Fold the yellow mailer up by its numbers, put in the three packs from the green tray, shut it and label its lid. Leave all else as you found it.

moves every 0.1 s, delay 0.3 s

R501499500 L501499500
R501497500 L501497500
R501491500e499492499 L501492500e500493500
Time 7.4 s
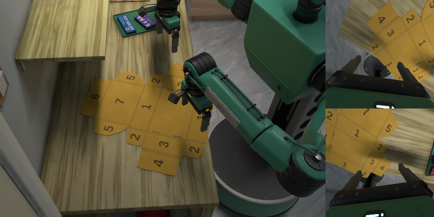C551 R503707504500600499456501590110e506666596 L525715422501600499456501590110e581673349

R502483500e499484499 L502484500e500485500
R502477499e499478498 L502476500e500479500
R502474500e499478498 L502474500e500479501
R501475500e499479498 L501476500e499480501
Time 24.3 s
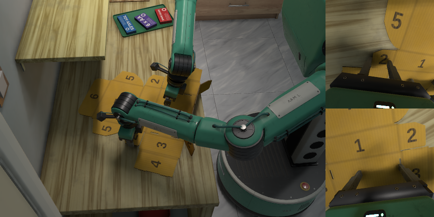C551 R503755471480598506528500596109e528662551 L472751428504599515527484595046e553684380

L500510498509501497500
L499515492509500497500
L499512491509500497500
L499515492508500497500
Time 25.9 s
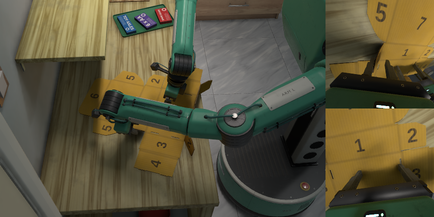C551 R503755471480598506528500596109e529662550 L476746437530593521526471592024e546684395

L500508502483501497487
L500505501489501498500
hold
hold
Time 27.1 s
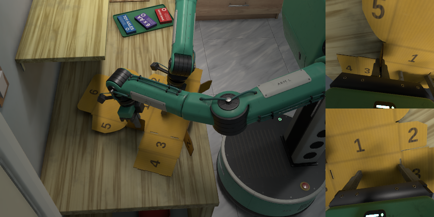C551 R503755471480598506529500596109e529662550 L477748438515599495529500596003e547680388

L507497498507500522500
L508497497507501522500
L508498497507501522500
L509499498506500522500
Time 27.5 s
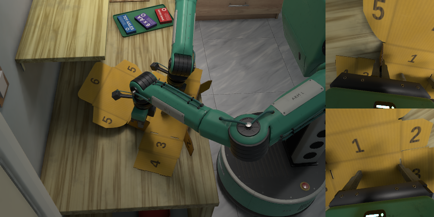C551 R503755471480598506528500596109e529662550 L480747438487599504529500596003e555679374

L510500498506500520500
L515504497504501514500
L519509496502501508500
L521515496
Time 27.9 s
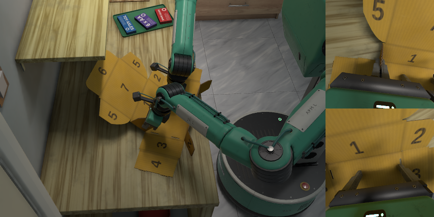C551 R503755471480598505527500596109e528662550 L484747436453587514528500596003e570684357

L521522497
L516525498499502495508e504504498
L510527500e500504501
L505528501e496506505
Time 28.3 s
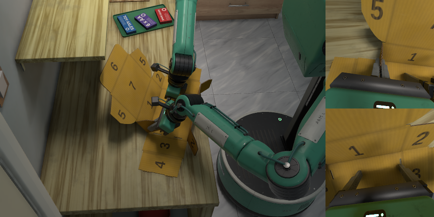C551 R504755470480598504524500597110e528662550 L489748434440578517527500596003e578688352

L501525502e496508506
L500522502e497507505
L501523501e497507505
L501524501
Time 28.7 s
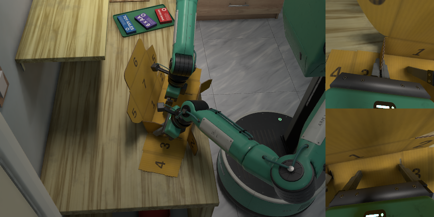C551 R504755470480598505525500597110e529663550 L492754433442579518529499596003e578689352

hold
hold
R500513503500501501500 L501523500499500496490
R500507503 L501521500
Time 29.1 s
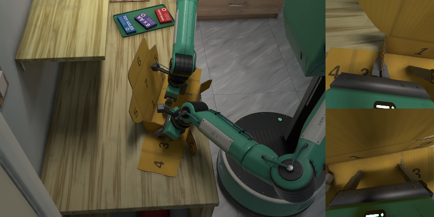C551 R504755471479598505526500597110e529663550 L492755434441579518529500596003e578689352

R500502503501500502500 L501520499
R501496505499500503460 L501518498
R508489518489500504460e501485538 L502518498
R514482532479500505460e505484573
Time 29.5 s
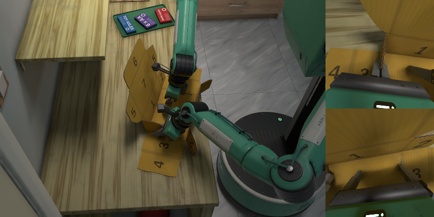C551 R504755471478597506526500597110e529662550 L492755434441579518529500596003e578689352

R516483543475500505460
R514487545476499504460
R512494546478499503466
R509497546479499502480
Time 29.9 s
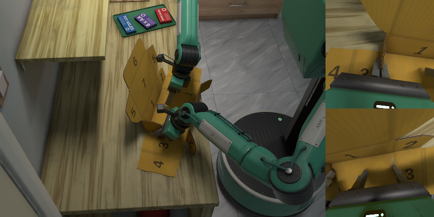C551 R507750480471595487525520595056e531657574 L492755434442579519530499595003e579690351

R506499544480498501500
R502499539482497500495e538506557
R493500528485495497500e524492534
R483500518488494495500e510483513 Le496504505
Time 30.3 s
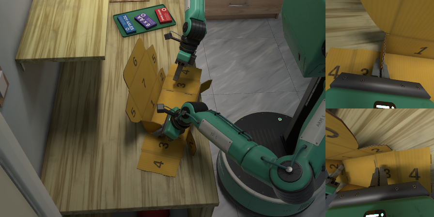C551 R512748499467585458522550584002e546664609 L492755434442579519530499596003e579690351

R479500510490494496500e501483500 Le497506504
R480499506492495497500e500495499
R482498503494496497500
R483499503494496496500
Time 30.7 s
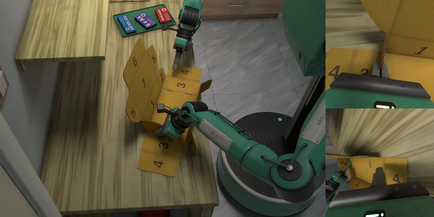C551 R509747510473576440519565574000e553661618 L492755434441579518529500596003e579689352

R484499503494495496500
R484499498493492495500
R484498489492489493500
R486498474491485489500
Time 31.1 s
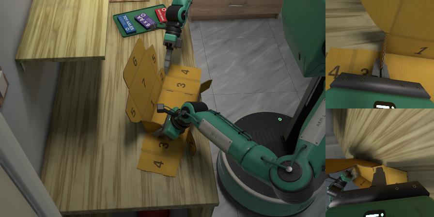C551 R500746513482569430518572567000e556669621 L492755434442579518529500596003e579690352

R489496460490483488500
R492495451491484489500
R494495451494488492500e474517450
R499497466497494496500e484504469
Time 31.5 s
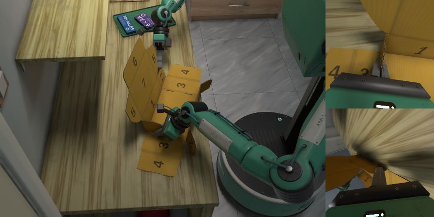C551 R495746508499562422516577562000e553681616 L492755434442579518529500596003e579690352

R506501481500499499500e494500488 L503518502500501496510
R511505488503502501500 L503518506499501496508
R511505489505503501500 L503518506499501496509
R509506490
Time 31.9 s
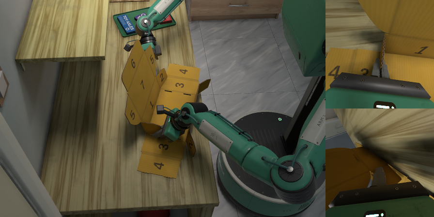C551 R491742492520552417515582555000e545688600 L492755432441579517528500596003e579689351

R506506490505500500500
R505507491
hold
hold
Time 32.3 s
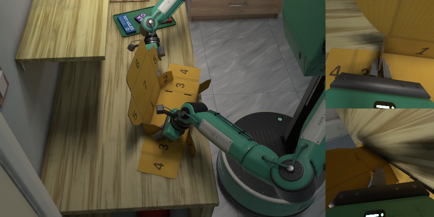C551 R494742491516552416515583554000e545688602 L492755432441579516528501596010e579689351

hold
hold
R507505491
R509504491 L503518505
R510503492
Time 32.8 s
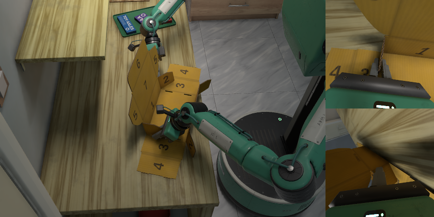C551 R494742491515552416515583554000e546688602 L492755431441579516528501596010e579689351

R509503493 L503518504501501497500
R508504493
L503519504501501496490
hold
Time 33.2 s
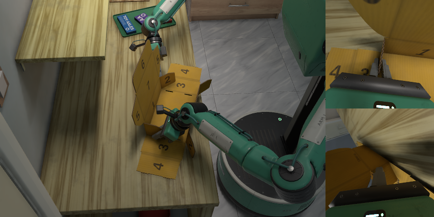C551 R496741490515552416515583554000e546687603 L492755431442579517528501596010e579689351

hold
R501504495504500499500
hold
hold
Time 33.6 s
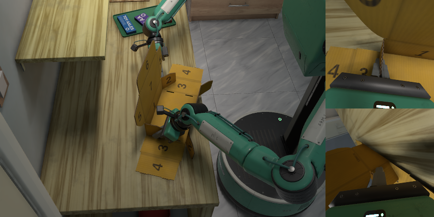C551 R497741490516553417515582555000e546687603 L492754432441579518528500596003e580689351

hold
hold
R506506504509509505500 L503519503499502498500
R511508511513517510500 L503519502499502500500
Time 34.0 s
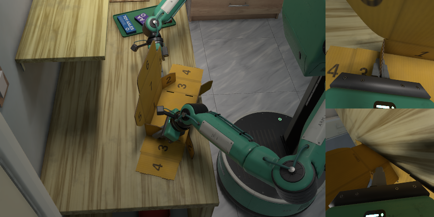C551 R497742490516553417515582555000e546687603 L492755432441579518528499596003e580689351

R514506511512517510500 L504520501
R512504507510513508500 L503520500500501501500
R509504505509511508500 L502520498
R509503504508510507500e485437478 L502520497501499502500
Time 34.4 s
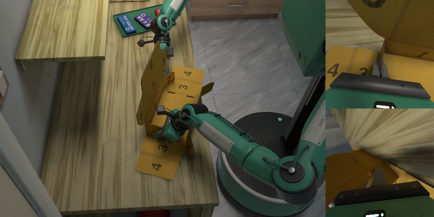C551 R500744493496563422517577562000e547676610 L492755432441578519530499596003e580689351

R512504503506507505500e491460484
R511503501505504504500 L502520497501499502500
R508503500504505504500e504515508 L501520497
R506502500504505504500e506523512 L501520497501498503500
